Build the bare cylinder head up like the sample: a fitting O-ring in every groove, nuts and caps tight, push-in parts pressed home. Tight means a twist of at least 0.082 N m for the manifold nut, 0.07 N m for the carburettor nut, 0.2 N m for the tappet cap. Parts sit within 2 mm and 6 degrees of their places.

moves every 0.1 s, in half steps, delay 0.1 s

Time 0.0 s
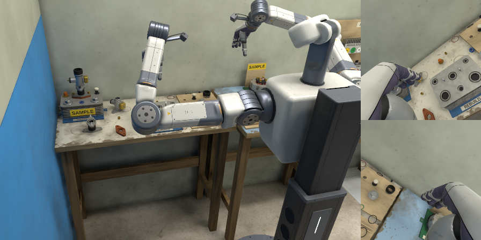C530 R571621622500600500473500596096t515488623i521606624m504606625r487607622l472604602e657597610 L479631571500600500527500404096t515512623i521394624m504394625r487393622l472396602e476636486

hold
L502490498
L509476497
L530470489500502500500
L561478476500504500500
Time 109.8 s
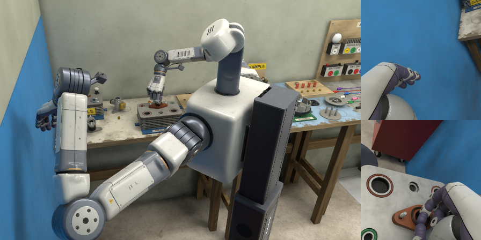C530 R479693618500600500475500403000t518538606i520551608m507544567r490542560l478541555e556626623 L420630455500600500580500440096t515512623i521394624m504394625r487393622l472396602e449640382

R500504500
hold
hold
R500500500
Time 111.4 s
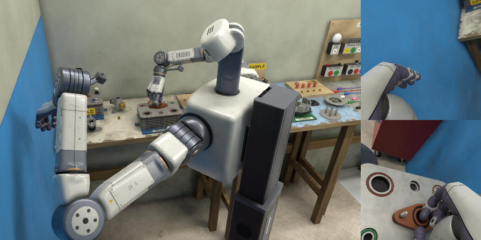C530 R478694618500600500475500403003t517533606i518561608m507543571r490542563l479539557e556626623 L420631455500600500580500440096t515512623i521394624m504394625r487393622l472396602e449640382

R500474500m500500502
R500464500r500499501
R500462500r500499501
R500476500
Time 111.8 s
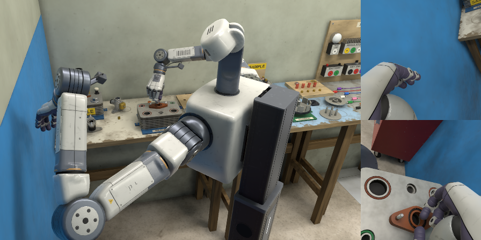C530 R478688618500600500475500403003t517534606i518561608m507543574r490541565l479539559e557624623 L420631455500600500580500440096t515512623i521394624m504394625r487393622l472396602e449640382

Rr500499501
hold
hold
R500492500500504500500
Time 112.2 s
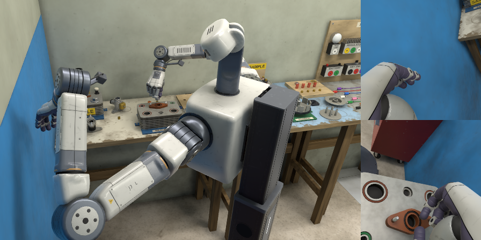C530 R478686618500600500475500403003t517534606i518561608m507543574r490540566l479539559e557624623 L420631455500600500580500440096t515512623i521394624m504394625r487393622l472396602e449640382

R500484500500510500500t500494500i499506500
R501480504500518500500t499489500i498510500
R507486507500526498500e528486501
R512492512500532498500e534488502
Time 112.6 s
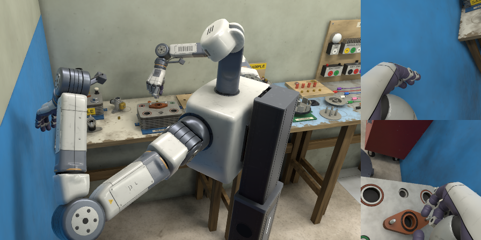C530 R478684618500600500466500406014t517526606i517568608m507543574r490540566l479539559e559623623 L420631454500600500580500440096t515512623i521394624m504394625r487393622l472396602e449640382

R513496517500538498500t500498500e542492501
R515502519500540498500e544500502
R517504519500542498500e547498500
R517508517502542498500
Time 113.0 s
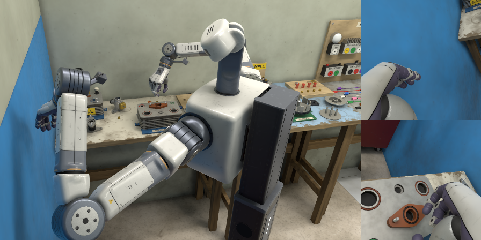C530 R481683621502600500443501418019t517523606i517571608m507543574r490540566l479539559e567621623 L420631455500600500580500440096t515512623i521394624m504394625r487393622l472396602e449640382

R515508517502542498500
R515510517502540498500
R515510519502540498500
R513510518502542498500
